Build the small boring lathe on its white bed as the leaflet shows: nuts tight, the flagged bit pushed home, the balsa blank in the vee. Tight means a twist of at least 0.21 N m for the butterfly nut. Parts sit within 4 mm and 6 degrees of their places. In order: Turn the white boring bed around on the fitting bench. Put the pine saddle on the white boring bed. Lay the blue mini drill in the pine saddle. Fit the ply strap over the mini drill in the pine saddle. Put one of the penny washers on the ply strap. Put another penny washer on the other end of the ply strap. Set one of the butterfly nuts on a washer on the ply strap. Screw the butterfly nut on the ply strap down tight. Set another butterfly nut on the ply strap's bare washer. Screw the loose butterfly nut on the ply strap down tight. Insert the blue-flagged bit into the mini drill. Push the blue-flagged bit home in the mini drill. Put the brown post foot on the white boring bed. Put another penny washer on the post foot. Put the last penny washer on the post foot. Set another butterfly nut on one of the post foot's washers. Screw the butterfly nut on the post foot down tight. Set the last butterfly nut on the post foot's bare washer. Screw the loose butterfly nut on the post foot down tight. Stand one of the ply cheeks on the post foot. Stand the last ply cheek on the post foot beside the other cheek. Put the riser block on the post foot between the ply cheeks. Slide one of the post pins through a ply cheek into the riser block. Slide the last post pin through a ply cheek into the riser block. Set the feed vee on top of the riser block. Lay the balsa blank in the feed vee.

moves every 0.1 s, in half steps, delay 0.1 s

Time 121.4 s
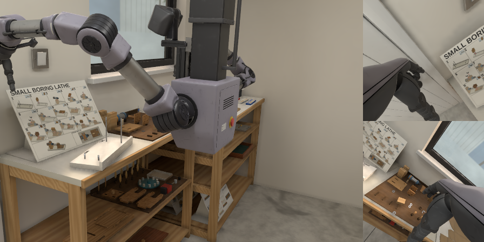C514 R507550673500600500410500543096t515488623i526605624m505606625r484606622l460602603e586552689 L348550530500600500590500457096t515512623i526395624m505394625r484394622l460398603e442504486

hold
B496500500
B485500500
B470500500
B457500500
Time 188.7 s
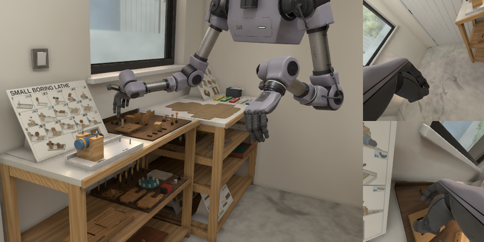C514 R424599656487599504473493596053t515513624i524580625m505580625r489540566l473538559e515548656 L560573485512599488585496552000t515459624i521449625m505450625r489449622l471448609e636551549

R523520611498534506500
R523522611499534508500
R523522607499532508500
R523522609498532506500
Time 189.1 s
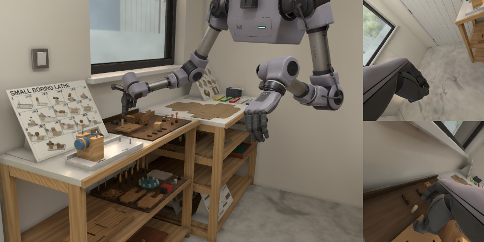C514 R429604679483598505497495600053t515513624i524580625m505580625r489540566l473538559e516544671 L560572485511599488585496552000t515459624i521449625m505450625r489449622l471448609e636551549

R521520607498532506500
R521518607498534506500
R523520607496534506500
R520518597498530506500
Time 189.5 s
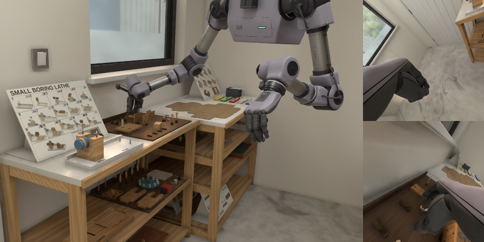C514 R433608699480598507518496598053t515513624i524580625m505580625r489540566l473538559e515538683 L560572485512599488585496552000t515459624i521449625m505450625r489449622l471448609e636551549

R520516585498526506500
R514514565498520504500
R511508549500514504500
R506504524500508502500
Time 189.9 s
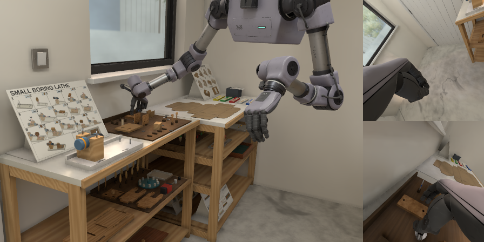C514 R437612720477597510540500592053t515513624i524580625m505580625r489540566l473538559e513533688 L560573485512599488585496552000t515459624i521449625m505450625r489449622l471448609e636551549

hold
hold
hold
hold
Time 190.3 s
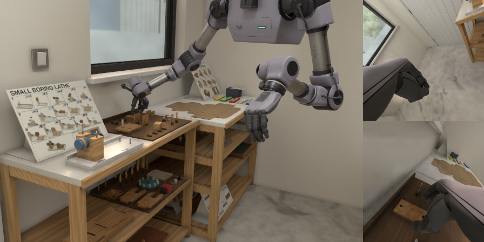C514 R438613723477597511543500590053t515513624i524580625m505580625r489540566l473538559e513533688 L560572485512599488585496552000t515459624i521449625m505450625r489449622l471448609e635551549

hold
R500502498
hold
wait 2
R486512507
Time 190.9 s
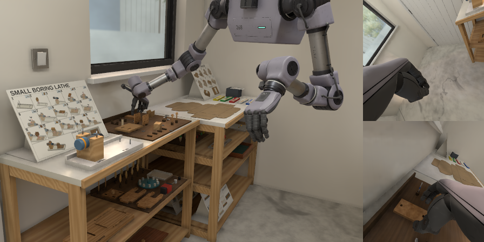C514 R438613723477597511543500590053t515513624i524580625m505580625r489540566l473538559e513533688 L560572485512599488585496552000t515459624i521449625m505450625r489449622l471448609e635551549

R473524512
R474530508
R484530505
R496520502502500500500
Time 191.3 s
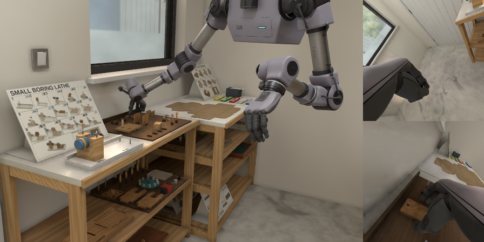C514 R433618725477597511543500590053t515513624i524580625m505580625r489540566l473538559e506535680 L560572485512599488585496552000t515459624i521449625m505450625r489449622l471448609e635551549

hold
hold
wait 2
Rt500504500i500497500m500497500
Rt500505500i500495500m500495500
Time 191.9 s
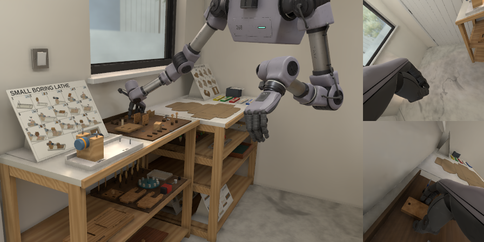C514 R433619725477597511543500590053t515513624i524580625m505580625r489540566l473538559e503535676 L560572485512599488585496552000t515459624i521449625m505450625r489449622l471448609e635551549

hold
Rt500504500i500495500m500496500
Rt500504500i500495500m500496500
Ri500495500m500496500
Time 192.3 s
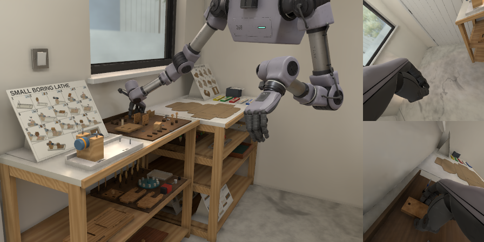C514 R433619725477597511543500590043t515518624i523575625m505575625r489540566l473538559e503535676 L560572485512599488585496552000t515459624i521449625m505450625r489449622l471448609e635551549

Rt500503500i500495500m500496500
Rt500499500i500499500m500496500
Rt500507499i500497499m500498499r500500499
Rt501516497i499493498m500495498r500500497l500500497
Rt502523494i499490497m500492497
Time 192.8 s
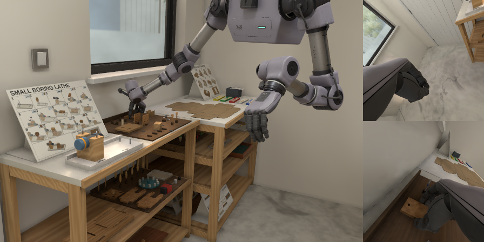C514 R433619725477597511543500590038t515519624i523571625m505571625r489540566l473538559e503535676 L560572485512599488585496552000t515459624i521449625m505450625r489449622l471448609e635551549

Rt502521495i499490498r500500497
Rt502521495i499489498m500490497r500500497l500500498
Rl500500498
Rr500500497l500500498
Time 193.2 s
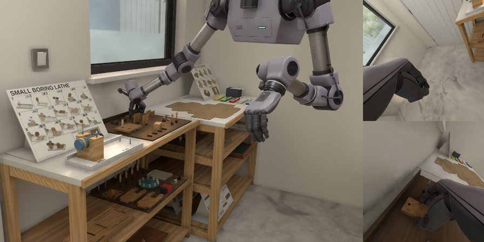C514 R433619725477597512543500590035t515522624i523571625m505572625r489540562l473538556e503535676 L560572485512599488585496552000t515459624i521449625m505450625r489449622l471448609e635551549

hold
Rr500501497l500501498
R500498500
R500492500
R500486500r500501498l500501498
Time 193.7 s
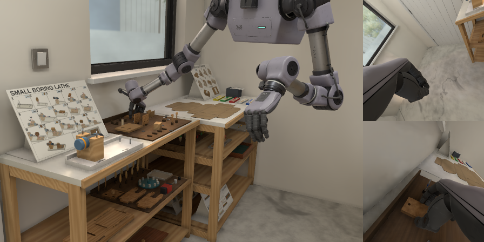C514 R433619725477597512543500590035t515522624i523571625m505571625r488541558l473539553e503535676 L560572485512599488585496552000t515459624i521449625m505450625r489449622l471448609e635551549

R500480502
R498464498494494496500
R495440492485480487500r500501500l500501499
R492434470477466479500
